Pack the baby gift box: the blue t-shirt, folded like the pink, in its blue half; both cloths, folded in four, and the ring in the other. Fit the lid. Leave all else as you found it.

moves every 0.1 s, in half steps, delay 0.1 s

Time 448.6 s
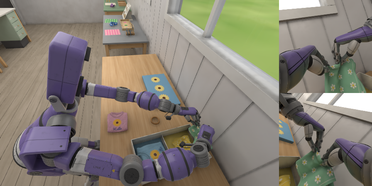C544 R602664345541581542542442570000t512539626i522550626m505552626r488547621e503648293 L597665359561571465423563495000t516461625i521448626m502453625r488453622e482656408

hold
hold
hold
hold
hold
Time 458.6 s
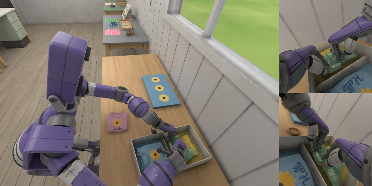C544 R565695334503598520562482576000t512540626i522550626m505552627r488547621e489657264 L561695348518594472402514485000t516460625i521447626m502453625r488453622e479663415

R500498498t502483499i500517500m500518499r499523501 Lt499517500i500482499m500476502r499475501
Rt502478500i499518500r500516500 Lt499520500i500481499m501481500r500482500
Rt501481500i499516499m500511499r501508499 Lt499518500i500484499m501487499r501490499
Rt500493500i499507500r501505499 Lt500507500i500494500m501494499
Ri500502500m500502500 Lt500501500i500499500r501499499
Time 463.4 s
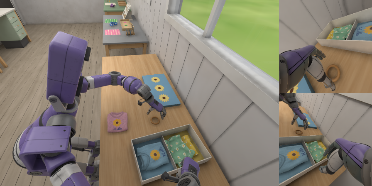C544 R559663298497599513560491579036t515521624i521572626m504572625r488572622e481641250 L541690392500600500405500531094t515508624i521399626m504399625r488398622e464655450

hold
L502508500
L502516500
L500526500
L500532500
L500536502
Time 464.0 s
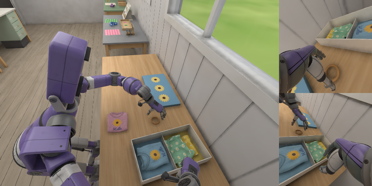C544 R559663298497599513560491579036t515521624i521572626m504572625r488572622e481641250 L541693392500600500405500531094t515508624i521399626m504399625r488398622e464657450

L500536500e496510501
Re500492498 L500538500
L502536500
L500528500
L500522500
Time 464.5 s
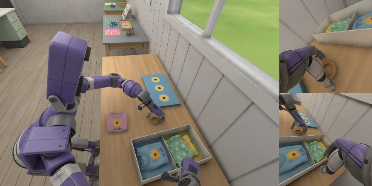C544 R559663298497599513560491579036t515521624i521572626m504572625r488572622e481640249 L541703392500600500405500531094t515508624i521399626m504399625r488398622e462660449

L500512502
L500504500
hold
hold
Lt500495500i500504500m500505500r500504500
hold
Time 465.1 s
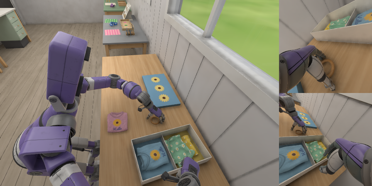C544 R559663298497599513560491579036t515521624i521572626m504572625r488572622e481640249 L541706392500600500405500531093t515508624i521399626m504399625r488398622e462662449

Lt500495500i500504499m500505500r500504500
Lt500496500i500503500m500505501r500504500
Lt500495500i500504500m500505500r500504500
Lt500495500i500505500m500505500r500504500
Lt500496500m500505500r500504500
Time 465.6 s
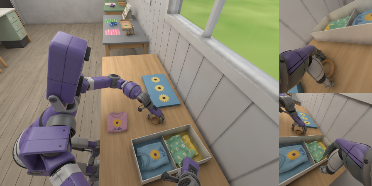C544 R559663298497599513560491579036t515521624i521572626m504572625r488572622e481640249 L541706392500600500405500531077t515499625i521406626m504408625r488405622e462662449

Lt500496500i500504500m500505500r500504500
Lt500496500i500505500m500505500r500504500
Lt500496500i500505500m500505500r500505500
Lt500496500i500505500m500505500r500505500
Lt500499500i500501500m499500500r500506500
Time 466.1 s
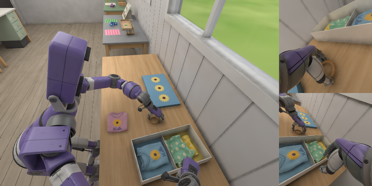C544 R559663298497599513560491579036t515521624i521572626m504572625r488572622e481640249 L541706392500600500405500531066t515494624i521413625m504414625r488412622e462662449

Lt500494500i500502500m500501500r500505500
Lt500488500i500505500m500502500
Lt500486500i500507500m500504500r500502500
Lm500504499
Lt501487499i500508500m500506499r500502500
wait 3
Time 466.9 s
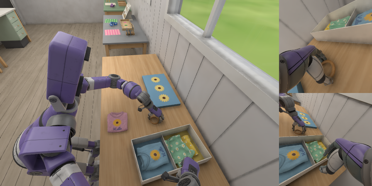C544 R559663298497599513560491579036t515521624i521572626m504572625r488572622e481640249 L541706392500600500405500531063t515492624i521414625m504414625r488420622e462662449

L500498500
L500496500
L500492500
L500490500
L500488500t499490500i499507500m501506500r500503500
L500486500t500495500m500505500r500506500
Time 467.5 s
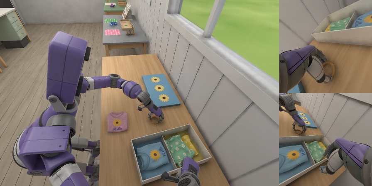C544 R559663298497599513560491579036t515521624i521572626m504572625r488572622e481640249 L541704392500600500405500531049t516484624i521420625m504418625r488420622e462661449

L500478500t500496500i500504500m500505500r500506500
L502472498t500495499i500505499m500505500r500506500
L502468498t500501500i500502500m500501500r500502500
L502478498t499498500i500505500m500504500r500505500
Lm500504501r500505500
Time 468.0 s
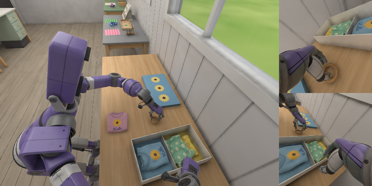C544 R559663298497599513560491579036t515521624i521572626m504572625r488572622e481640249 L542697391500600500405500531038t515479624i521426625m504424625r488427622e463659449

Li500505500m500504500r500505500
Lt500497500i500505500m500505500r500506500
Lt500497501i500505500m500505500r500505500
Li500505500m500505500r500506500
Lt500496500i500505500m500505500r500506500
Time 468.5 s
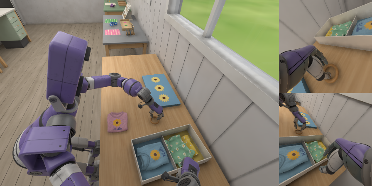C544 R559663298497599513560491579036t515521624i521572626m504572625r488572622e481640249 L542697391500600500405500531027t515475624i521434625m504432625r488436622e463658449

Lt500495500i500505500m500505500r500506500
Lt500494500i500505500m500505500r500506500
Lt500495500i500505500m500505500r500506500
Lt500495500i500505500m500505500r500506500
Lt500495500i500505500m500505500
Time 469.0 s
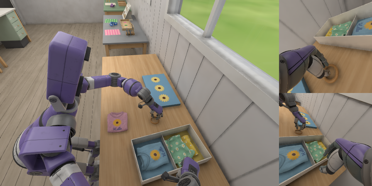C544 R559663298497599513560491579036t515521624i521572626m504572625r488572622e481640249 L542697391500600500405500531012t515468625i521442625m504440625r488446622e463658449

Lt500495500i500505500m500505500
Lt500495500i500506500m500505500
Lt500497500i501502500m500504500
Lt499508502i500488503m500508494r500503497
Lt499527503i498467503m501514477r502513484
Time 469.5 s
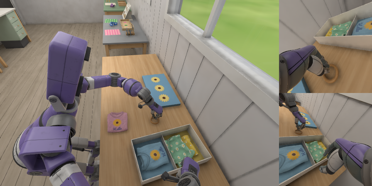C544 R559663298497599513560491579036t515521624i521572626m504572625r488572622e481640249 L542697391500600500405500531000t515462625i521449626m504447625r488449622e463658449

Lt500537501i496454500m502512460r503517463
Lt501536498i496462496m501502459r502508455
Lt501527495i496478495r500499466
Li497488496
Lm500498497
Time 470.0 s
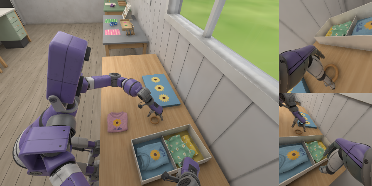C544 R559663298497599513560491579036t515521624i521572626m504572625r488572622e481640249 L542697391500600500405500531064t515508624i516400625m506458576r490463571e463658449

Li500495498r500498497
Lr500498497
Lr500498498
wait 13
Lt500494501i500501500
L498502502t500487501i500507500
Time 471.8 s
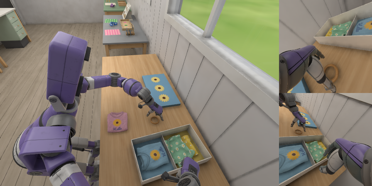C544 R559663298497599513560491579036t515521624i521572626m504572625r488572622e481640249 L542697391500600500405500531070t515512623i516399625m506456574r490460566e463658449

L496502503t500485500i500510500
L494504503t500487495
L494506503t500487487i500509490
L493506505t500488484i500511483
L493506505t501490488i501510484
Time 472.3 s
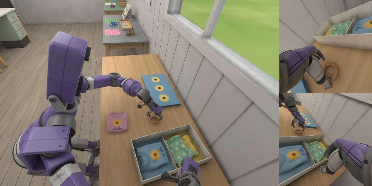C544 R559663298497599513560491579036t515521624i521572626m504572625r488572622e481640249 L541698392500600500405500531038t516489615i516415620m506456574r490460566e463659450

L493506505t501489494i501510491
L492506503t501490498i501511498
L492506503t500495499i500506499
L493506505t500499500i501505500
L493508505t500501500i500503500
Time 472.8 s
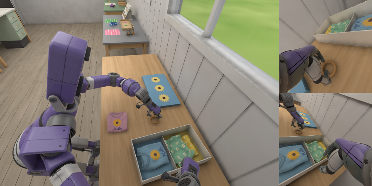C544 R559663298497599513560491579036t515521624i521572626m504572625r488572622e481640249 L538699393500600500405500531018t517476606i517430608m506456574r490460566e461659452

L493508505
L492506503t500497500i500502500
L493506505t500499499i500502499
L493506505t500495498i501506497m500500498r500500498
L493506505t501500500i500501500m501500500r499500500
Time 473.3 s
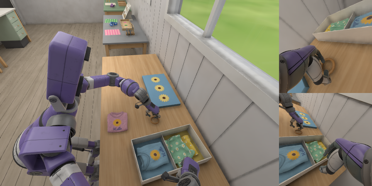C544 R559663298497599513560491579036t515521624i521572626m504572625r488572622e481640249 L536701394500600500405500531015t517475606i517434607m506456574r490460566e459660453

L494506503t501496499i501504499m500500499r500500499
L494506503t500500501i499497501m500500502r500500501
L494506503m500500501
L496504503t500501501
L498502502
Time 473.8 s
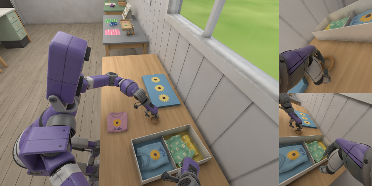C544 R559663298497599513560491579036t515521624i521572626m504572625r488572622e481640249 L535703395500600500405500531012t517473606i517434607m506456574r490460566e457661454

hold
hold
L498504500497500494500
L498508502497500490500
L501512504
L502516502
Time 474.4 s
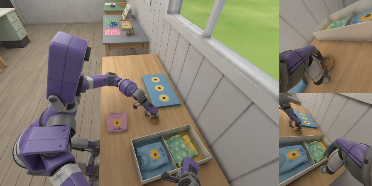C544 R559663298497599513560491579036t515521624i521572626m504572625r488572622e481640249 L535704396503600499405503531013t517473606i517433607m506456574r490460566e455662455

L502518500
L500518500
L500516500
L500518500
L500516500
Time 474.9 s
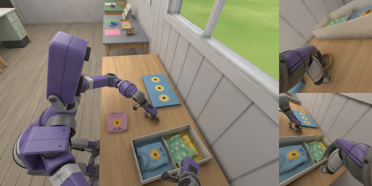C544 R559663298497599513560491579036t515521624i521572626m504572625r488572622e481640249 L535708396504600499405504531013t517473606i517433607m506456574r490460566e454664455

L500510500
L500504500
hold
hold
L500502500
L500504500
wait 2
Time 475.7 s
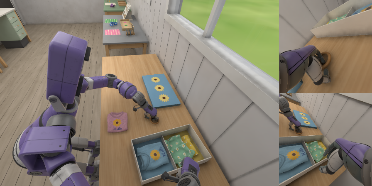C544 R559663298497599513560491579036t515521624i521572626m504572625r488572622e481640249 L535711396504600499405504531013t517472606i517433607m506456574r490460566e454665455

Lt500495500i500505500
hold
hold
Li500505500
hold
Lt500499500i500505500
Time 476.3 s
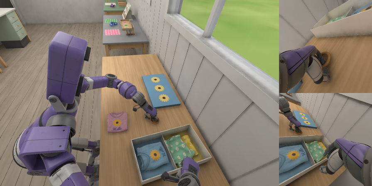C544 R559663298497599513560491579036t515521624i521572626m504572625r488572622e481640249 L535711396504600499405504531005t517468606i518439608m506456574r490460566e454665455

Lt500498500i500505500
Lt500497500
Lt501500500i500501500
Lt501498499i501502498m500500498r500500498
Lt501497498i501503497m500500497r500500497
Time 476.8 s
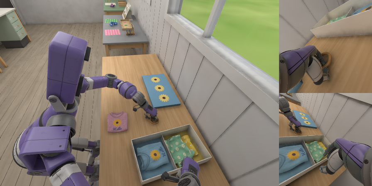C544 R559663298497599513560491579036t515521624i521572626m504572625r488572622e481640249 L535711396504600499405504531002t517467606i518443608m506456574r490460566e454665455

Lt501496498i501505498m500500497r500500497
Lt500496499m500500497r500500497
Lt500497499m500500497r500500497
Lm500500497
Lm500500497r500499497
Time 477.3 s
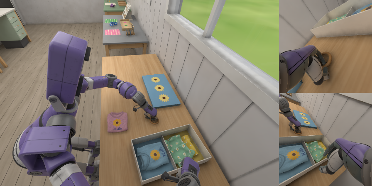C544 R559663298497599513560491579036t515521624i521572626m504572625r488572622e481640249 L535711396504600499405504531001t518466606i519443607m507456569r490460561e454666455

hold
Lm500500497r500499497
hold
hold
Lm500499498r500499499
hold
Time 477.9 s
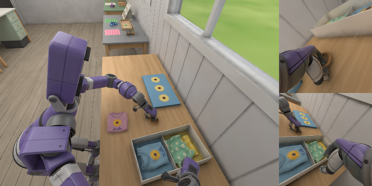C544 R559663298497599513560491579036t515521624i521572626m504572625r488572622e481640249 L535711396504600499405504531001t518466606i519443607m507456564r490458557e454666455

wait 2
L500494500
L500486500
L502480500
L502480500
L500480500
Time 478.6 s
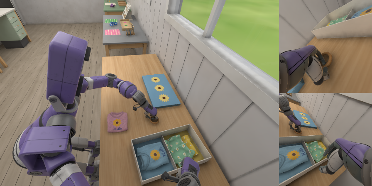C544 R559663298497599513560491579036t515521624i521572626m504572625r488572622e481640249 L535707396504600499405504531001t518466606i519443608m507455563r490457556e454664455

L500480500
L500482500
L500482500
L500480500e503484506
L500480500
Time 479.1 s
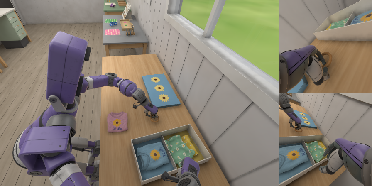C544 R559663298497599513560491579036t515521624i521572626m504572625r488572622e481640249 L535703396504600499405504531001t518466606i519443608m507455563r490457556e455663455

hold
hold
hold
L500494500
L500488500
L502482500
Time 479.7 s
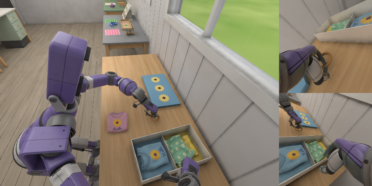C544 R559663298497599513560491579036t515521624i521572626m504572625r488572622e481640249 L535701396504600499405504531001t518466606i519443608m507455563r490457556e455661456

L502478498
L505472493
L507468491500500498500
L510464487
L512462482
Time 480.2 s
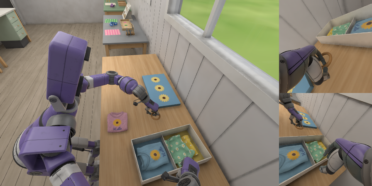C544 R559663298497599513560491579036t515521624i521572626m504572625r488572622e481640249 L536694395505600499405505531001t518466606i519443608m507455563r490457556e457658455

L516464480
L519468475
L522470471
L527474462
L534476451
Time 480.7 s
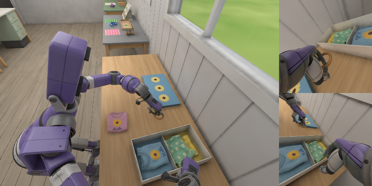C544 R559663298497599513560491579036t515521624i521572626m504572625r488572622e481640249 L540685389505600499405505531001t518466606i519443608m507455563r490457556e464655450

L543478442
L546480435e547478439
L548484433
L548490433500500498500
L547498431
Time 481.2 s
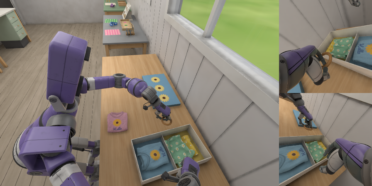C544 R559663298497599513560491579036t515521624i521572626m504572625r488572622e481640249 L551679373504600499405504531001t518466606i519443608m507455563r490457556e476650435

L549508429
L555514424
L553520425
L547524429e518480409
L541528440e513474418
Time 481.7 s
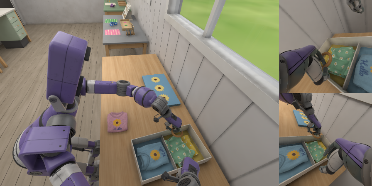C544 R559663298497599513560491579036t515521624i521572626m504572625r488572622e481640249 L565682354504600498405504531001t518466606i519443608m507455563r490457556e484647412

L533528457e504480435
L520532471e502492451
L514536480e499500464
L510540487e500504470
L511544489
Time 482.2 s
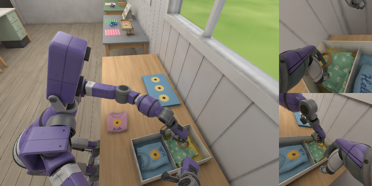C544 R559663298497599513560491579036t515521624i521572626m504572625r488572622e481640249 L572690343505600499405505531001t518466606i519443608m507455563r490457556e485643395

L507544491
L505542493
L503538496
L501532496
L502522498
